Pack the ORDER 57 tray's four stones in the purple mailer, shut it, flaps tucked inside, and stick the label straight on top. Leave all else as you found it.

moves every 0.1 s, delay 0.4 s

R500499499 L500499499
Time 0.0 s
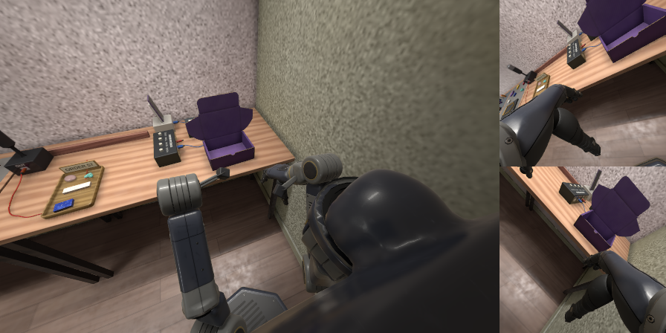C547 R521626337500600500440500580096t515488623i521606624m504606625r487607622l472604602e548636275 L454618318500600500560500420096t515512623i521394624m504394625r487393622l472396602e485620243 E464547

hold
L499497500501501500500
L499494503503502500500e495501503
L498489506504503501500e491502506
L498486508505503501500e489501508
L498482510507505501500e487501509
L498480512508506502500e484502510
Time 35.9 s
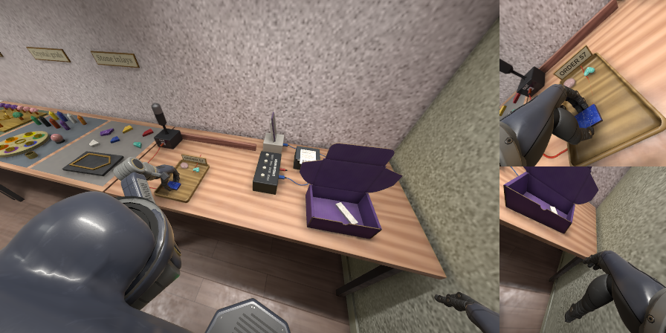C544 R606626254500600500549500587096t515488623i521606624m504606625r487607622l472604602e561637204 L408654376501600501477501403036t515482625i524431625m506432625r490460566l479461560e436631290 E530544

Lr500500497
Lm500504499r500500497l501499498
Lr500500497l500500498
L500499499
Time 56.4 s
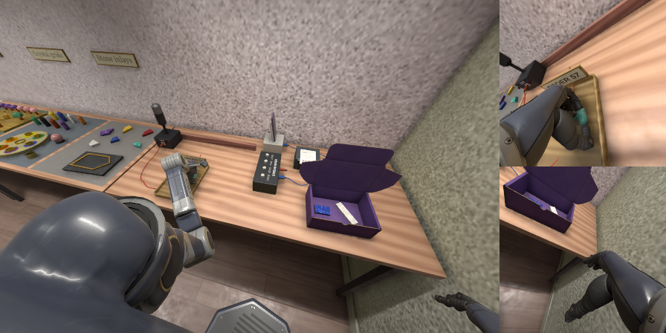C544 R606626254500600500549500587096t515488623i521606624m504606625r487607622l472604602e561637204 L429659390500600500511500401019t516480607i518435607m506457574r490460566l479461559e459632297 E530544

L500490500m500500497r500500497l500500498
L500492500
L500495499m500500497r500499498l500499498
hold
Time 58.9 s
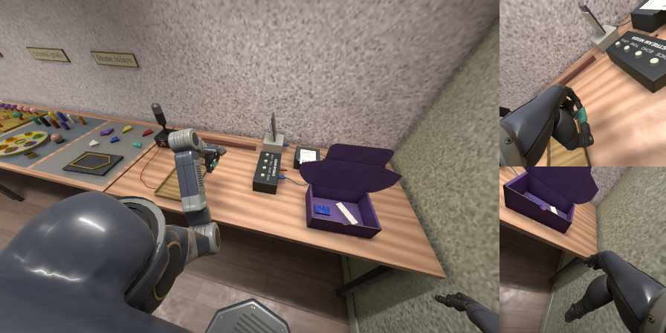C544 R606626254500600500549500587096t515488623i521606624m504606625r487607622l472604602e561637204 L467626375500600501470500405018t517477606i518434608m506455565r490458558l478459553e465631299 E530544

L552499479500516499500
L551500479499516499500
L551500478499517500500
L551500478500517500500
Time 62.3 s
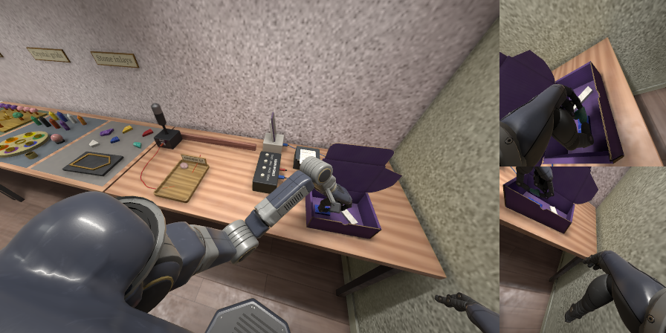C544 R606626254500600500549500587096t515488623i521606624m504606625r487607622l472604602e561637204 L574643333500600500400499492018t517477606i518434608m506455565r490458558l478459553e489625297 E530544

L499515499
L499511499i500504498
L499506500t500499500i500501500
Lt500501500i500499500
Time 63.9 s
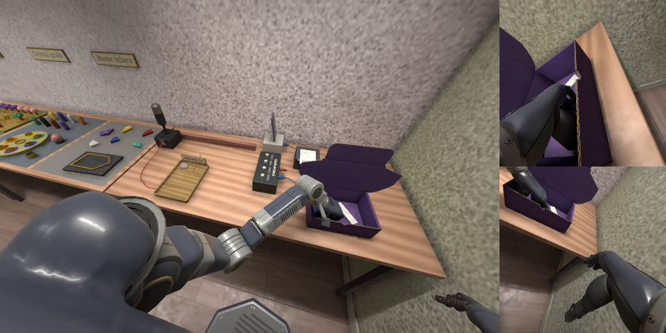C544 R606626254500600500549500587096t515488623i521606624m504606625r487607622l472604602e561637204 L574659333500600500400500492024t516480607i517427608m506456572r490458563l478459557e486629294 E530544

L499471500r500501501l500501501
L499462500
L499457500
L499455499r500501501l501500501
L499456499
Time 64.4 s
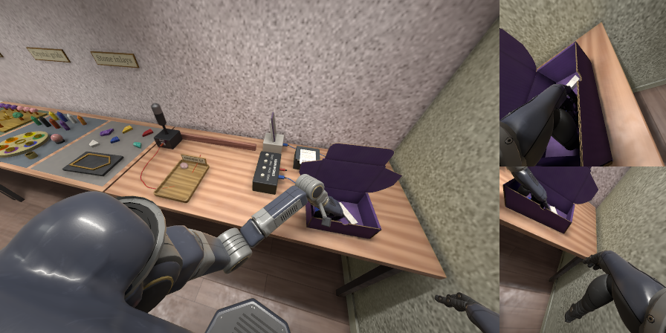C544 R606626254500600500549500587096t515488623i521606624m504606625r487607622l472604602e561637204 L574655333500600500400500492023t516479607i517427608m506457574r490458565l478460558e487628295 E530544

L499461499l501500501
L499469500
L499483500
L499494499
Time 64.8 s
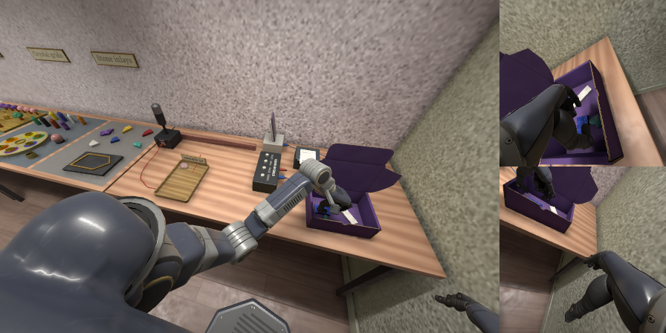C544 R606626254500600500549500587096t515488623i521606624m504606625r487607622l472604602e561637204 L574636333500600500400500492023t516479607i517427608m506456574r490460566l478460559e492623300 E530544

hold
hold
hold
Lt501502504i499497506m500500505
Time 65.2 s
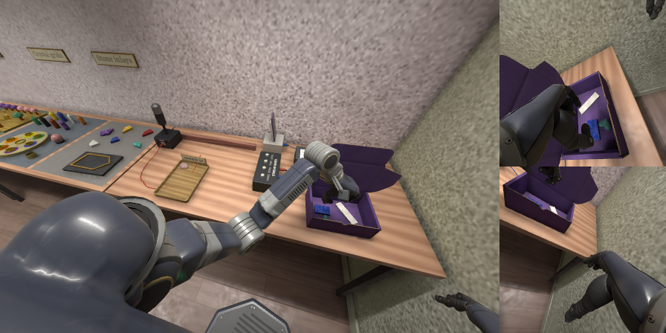C544 R606626254500600500549500587096t515488623i521606624m504606625r487607622l472604602e561637204 L574626333500600500400500492023t516479607i517427608m506456574r490460566l479461560e495619302 E530544

Lt502510513i501487515m499495523
Lt501521517i503475517m498472544
Lt500528512i506475510m499448544
Lt499523504i506483501m501445526
Lt498512499m502462507
Lt498504499i502498499
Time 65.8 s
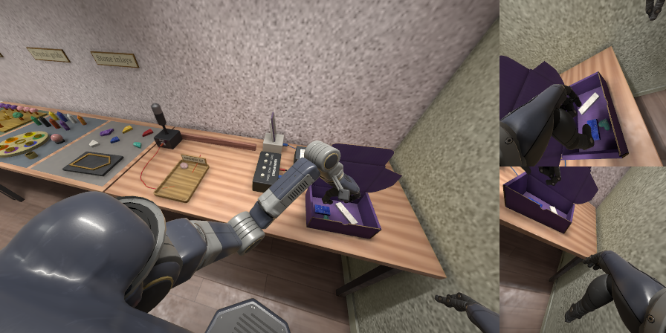C544 R606626254500600500549500587096t515488623i521606624m504606625r487607622l472604602e561637204 L574626333500600500400500492034t518485616i516417619m506455589r490460566l479461560e495619302 E530544

Li501497499
hold
L496499501t499497501i501502500m501504500
L484499507500499500500t499489501i500511500m501512500
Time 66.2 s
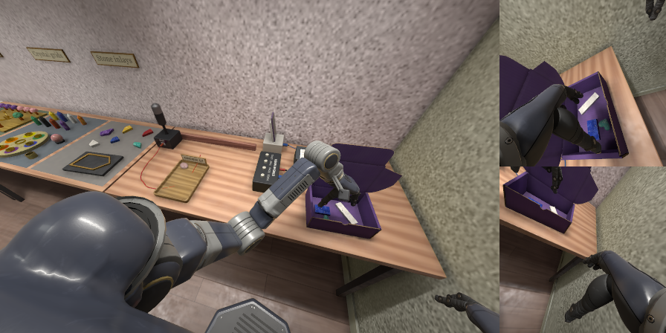C544 R606626254500600500549500587096t515488623i521606624m504606625r487607622l472604602e561637204 L574626333500600500400500492096t516511623i523397625m506397626r490460566l479461560e495619302 E530544

L470500514500498500500m500512500
L458500519500498499500t500488500i500507499m500512500
L452500522500498499500t500490500i500509499m500512500
L449500524500498500500t500488500i500512500m500512500
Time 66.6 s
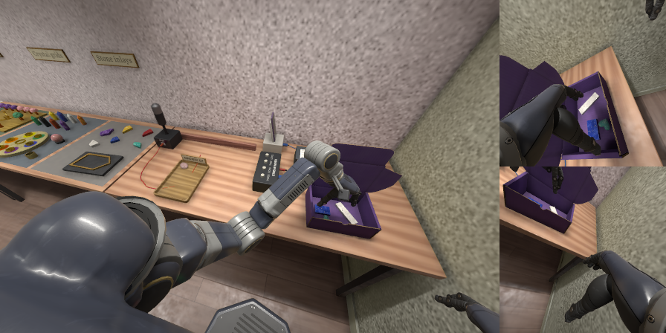C544 R606626254500600500549500587096t515488623i521606624m504606625r487607622l472604602e561637204 L573626333500600500400500492096t515510624i524399626m506397625r490460566l479461560e493620303 E530544

L448500524500498501500t500487500i500512500m500512500
L448500524500498501500t500489500i500512500m500512500
L449500524500497500500t500490500i500512500m500512500
L449500523t500491500i500512500m500512500
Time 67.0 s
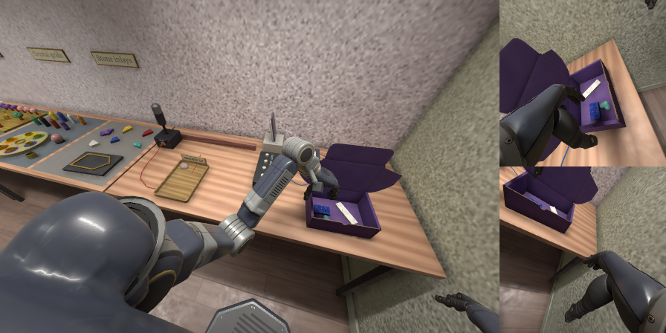C544 R606626254500600500549500587096t515488623i521606624m504606625r487607622l472604602e561637204 L555626342501600500401501488067t515495624i523412625m506413625r490460566l479461560e484625303 E530544

L449500523500498501500t500490500i500512500m500512500
L449500524500497501500t500490500i500505500m500505500
L449500524t500490500i500506500m500505500
L449499524500498500500t500498499i500503499m500503499r500500499
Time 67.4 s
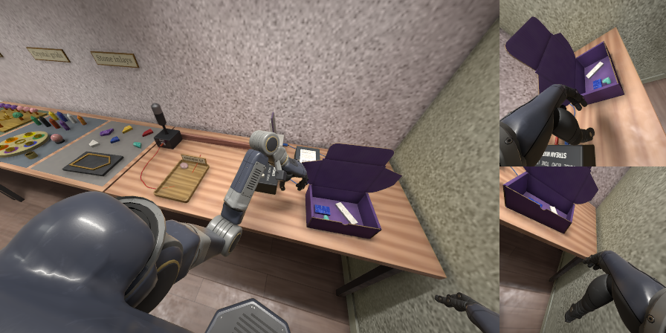C544 R606626254500600500549500587096t515488623i521606624m504606625r487607622l472604602e561637204 L532626352501600500401501484038t515482625i523428625m506428625r490460566l479461560e476627304 E530544

L450499523500497500500t501495498i500506499m500506498r500499498l500500498
L456500520500497501500t500499500i500501500m500501500r500499500l500501500
L463500517500496501500t500495499i500501500m500501500r500500499l500500499
L472499512500491500500t501492498i500502499m500502499r500500497l500500498
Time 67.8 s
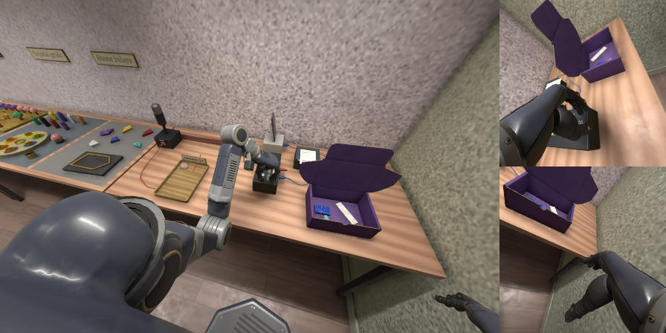C544 R606626254500600500549500587096t515488623i521606624m504606625r487607622l472604602e561637204 L510626363500600500402500481018t515470625i523437626m506437625r490460566l479461560e469626307 E530544

L479499509500486500500t500501500i500499500m500499500r500500501l500500501
L482499508501484500500t500499500i500501500m500501500r500500501l501500501
L482500507500484500500t499504502i500498501m500498501r500500502l501500502
L482500507500484501500t500499500i499500500m500501500
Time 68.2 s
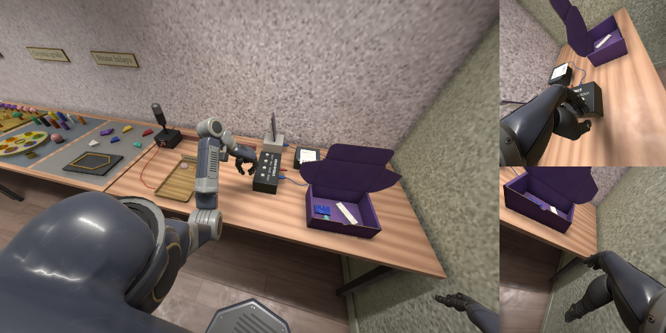C544 R606626254500600500549500587096t515488623i521606624m504606625r487607622l472604602e561637204 L492626371500600500403500475011t515467624i523440625m506440625r490460565l478461559e464624310 E530544

L482500508500484501500t500502501i500499501m500498501
L482499508501484500500
L482499508501484500500i501499500
L482500508500484500500
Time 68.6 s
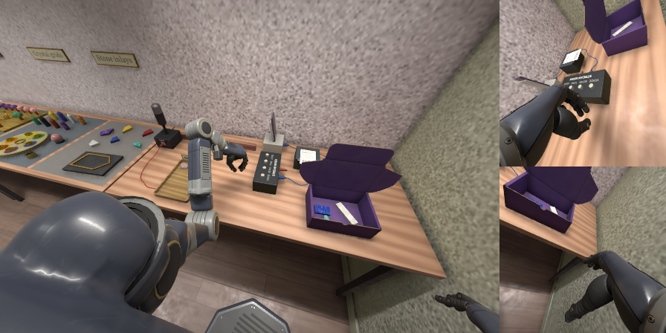C544 R606626254500600500549500587096t515488623i521606624m504606625r487607622l472604602e561637204 L484626375501600500412500453011t515466624i523440625m506440625r490460566l479461559e462625309 E530544

L482500507500484500500
L482499507501484500500
L482499508501484500500
L482499508500484500500
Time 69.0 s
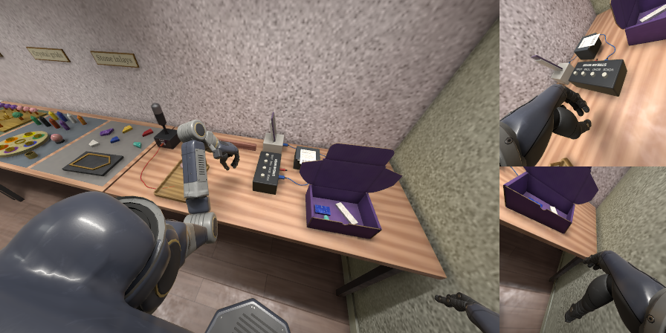C544 R606626254500600500549500587096t515488623i521606624m504606625r487607622l472604602e561637204 L476626379500600500426500433013t515468624i524440625m506439625r490460566l479461559e461626308 E530544

L482500508500484500500
L482500508500484501500
L481499507500484501500
L481499507501484500500
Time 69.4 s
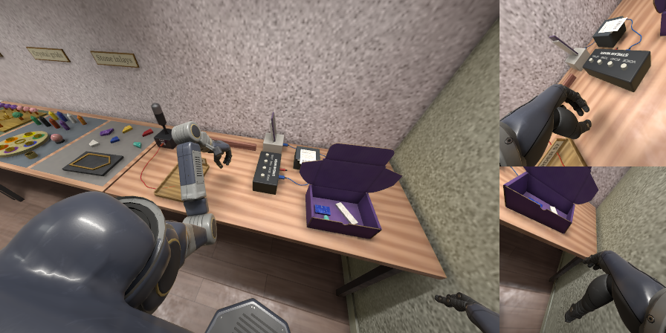C544 R606626254500600500549500587096t515488623i521606624m504606625r487607622l472604602e561637204 L468627382500600501444501417014t515468624i524439625m506439625r490460566l479461559e461627307 E530544

L482499508501483500500
L482500508500484500500
L482499508500484500500
L482499507501484500500
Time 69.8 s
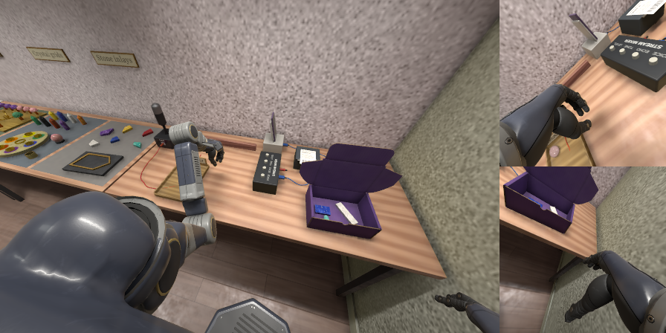C544 R606626254500600500549500587096t515488623i521606624m504606625r487607622l472604602e561637204 L460627386500600500466500406014t515468624i524439625m506439625r490460566l479461559e460627307 E530544

L482499507501484501500
L482500507500484501500
L482500508500484500500
L482499508500484500500
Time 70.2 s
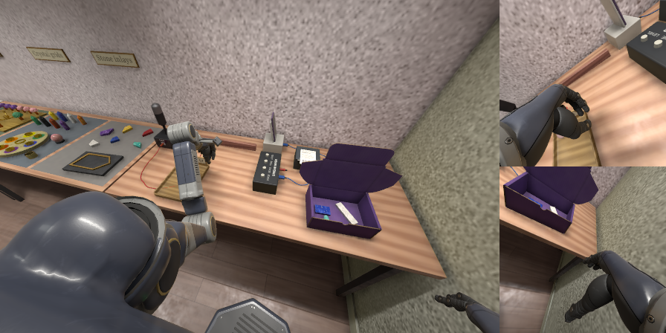C544 R606626254500600500549500587096t515488623i521606624m504606625r487607622l472604602e561637204 L452627390500600501491501400014t515468624i524439625m506439625r490460566l479461559e460626308 E530544

L482499508501484500500
L482499508501484500500
L482500507500484500500
L482499507500484501500
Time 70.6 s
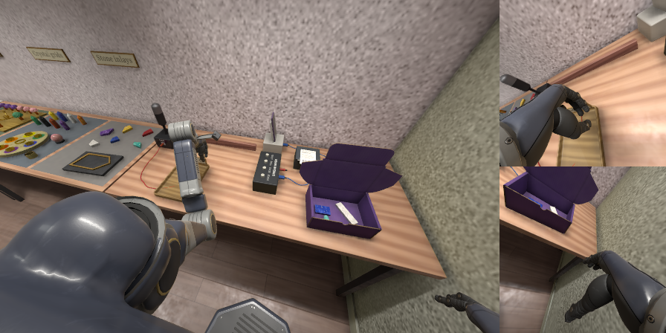C544 R606626254500600500549500587096t515488623i521606624m504606625r487607622l472604602e561637204 L444627393499600501515501401014t515468624i524439625m506439625r490460566l479461559e460624310 E530544

L482499507500484501500
L482499508501484500500
L482500508501484500500
L483499508500484500500
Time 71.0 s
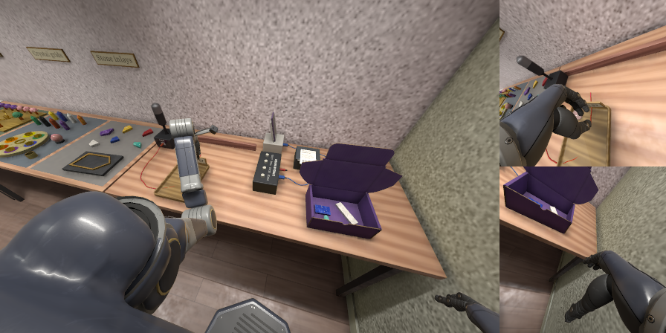C544 R606626254500600500549500587096t515488623i521606624m504606625r487607622l472604602e561637204 L436627397499600501539501408014t515468624i524439625m506439625r490460566l479461559e460622313 E530544

L483499507500484500500
L482499507500484501500
L482499508500484501500
L482499508501484500500
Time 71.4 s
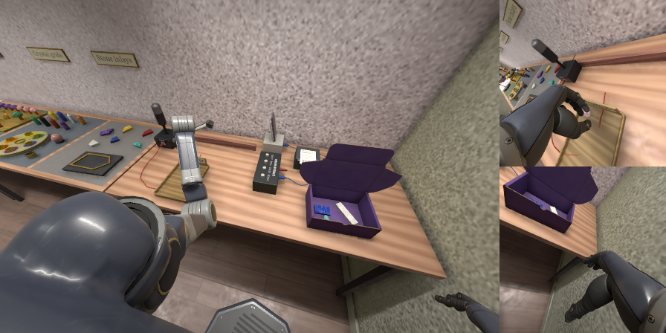C544 R606626254500600500549500587096t515488623i521606624m504606625r487607622l472604602e561637204 L428627401499600501560501420014t515468624i524439625m506439625r490460566l479461559e460618317 E530544

L482500507501484500500
L483501506500484500500
L485502506500484500500
L488508505500488500500
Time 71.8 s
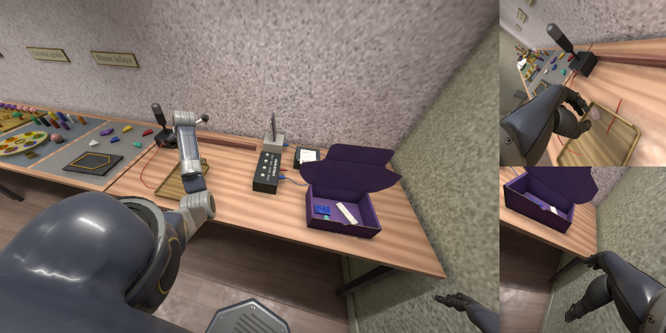C544 R606626254500600500549500587096t515488623i521606624m504606625r487607622l472604602e561637204 L420627405498600501578502437014t515468624i524439625m506439625r490460566l479461559e459613322 E530544

L490514504501493501500
L494519501501496501500
L498521499
L500514499
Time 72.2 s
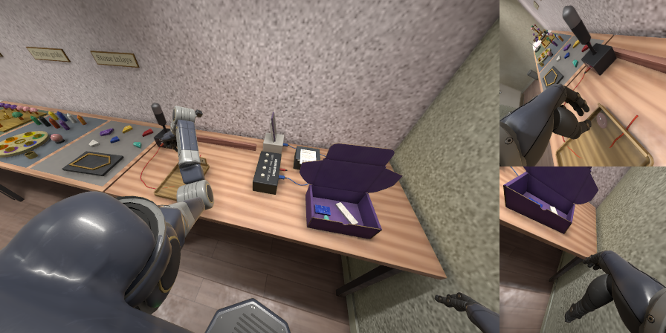C544 R606626254500600500549500587096t515488623i521606624m504606625r487607622l472604602e561637204 L413628408499600500591501458014t515468624i524439625m506439625r490460566l479461559e457608327 E530544

hold
hold
hold
hold
